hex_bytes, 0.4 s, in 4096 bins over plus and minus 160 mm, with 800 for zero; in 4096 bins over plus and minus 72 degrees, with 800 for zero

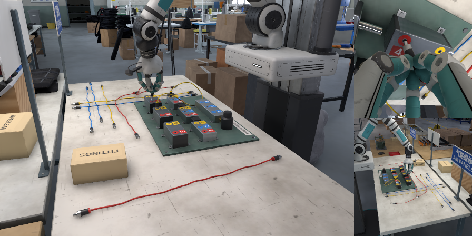R -100 326 1089, 4 95 30, 15 -31 94, 6, tips 0 -12 147, 12 -4 147, 7 9 147, -7 9 147, -11 -4 147. Base. Camera 437, 0 39 92, 100 0 0

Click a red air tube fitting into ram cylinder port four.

7D6815856800800800FFF8008008008008008007EF7FE7F8800800800800800800800800800
